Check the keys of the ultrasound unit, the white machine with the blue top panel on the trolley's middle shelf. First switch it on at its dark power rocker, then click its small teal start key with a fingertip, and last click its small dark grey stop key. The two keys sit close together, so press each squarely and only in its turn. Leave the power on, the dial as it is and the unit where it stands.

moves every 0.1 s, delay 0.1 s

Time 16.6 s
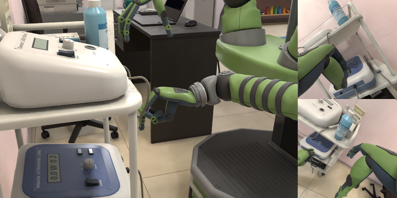C523 R499548490500600500405500468118t515472641i523610644m506610644e548436573 L495599441436574482572567520000t522452593i515457644m507466582e607557380

Lt495545552i501452504m497466553
Lt494568540i507445499m498440556
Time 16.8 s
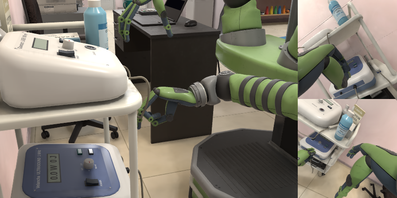C523 R499548490500600500405500468118t515472641i523610644m506610644e548436573 L495599441436574482572567520000t520464626i514433649m505463607e607557380

Lt496560516i506462496m500437536
Lt498534498i507478495
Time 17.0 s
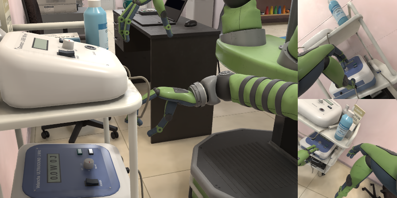C523 R499548490500600500405500468118t515472641i523610644m506610644e548436573 L495599441436574482572567520092t516514646i520399647m504414643e607557380

Lt499514495i504490497m502476500
Lm501486500
